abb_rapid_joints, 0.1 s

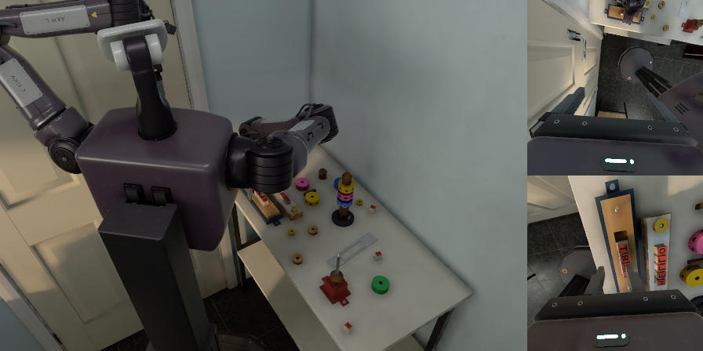R joints 74 18 -111 76 -61 -9 -66, 469 -78 72, 0 0 -100, 57 -82 0, 38. L joints -9 146 58 122 -76 64 122, 323 141 584, 0 0 -100, -70 -71 0, 110. Torso joints 905. Base. Camera -614 -384 1227, 70 18 -69, 20 -98 -5
T_ROB_R: MoveAbsJ [73.6,18.2,-111.0,76.5,-60.7,-9.5,-66.0], vmax, fine, tool0;
T_ROB_R: g_MoveTo 38.0;
T_ROB_L: MoveAbsJ [-8.7,146.1,58.4,122.2,-75.7,64.4,122.4], vmax, fine, tool0;
T_ROB_L: g_MoveTo 110.0;
Set_torso [904.6];
Set_base [0.0,0.0,0.0];

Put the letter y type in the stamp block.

T_ROB_R: MoveAbsJ [71.4,25.0,-109.5,90.8,-62.4,-17.5,-51.9], vmax, fine, tool0;
T_ROB_L: MoveAbsJ [-8.7,146.2,58.3,122.1,-75.7,64.4,122.3], vmax, fine, tool0;
